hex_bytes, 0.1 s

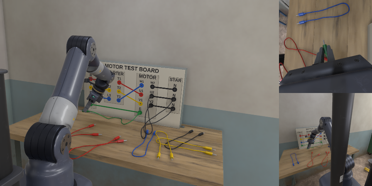R -274 411 1176, -50 87 2, 3 0 100, 12. Base. Camera 503, 1 25 97, 100 -5 0

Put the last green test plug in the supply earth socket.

82D84B8057957F08CDFF7800800800
